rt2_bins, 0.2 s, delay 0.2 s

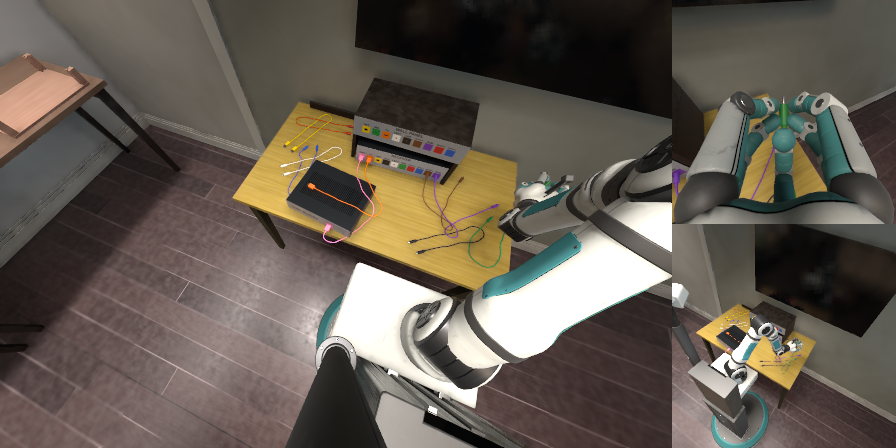R 615 -249 1046, 86 -43 -26, -45 -43 -78, 20, tips 0 -22 147, 21 -7 147, 9 6 144, 12 -17 93, -9 -6 144. Base. Camera -2 208 1637, 39 16 -91, 37 -93 0

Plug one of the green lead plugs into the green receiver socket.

0 130 135 159 121 113 131 247 128 128 128 128 128 128 128 128 128 128 128 128 128 128 128 128 128 128
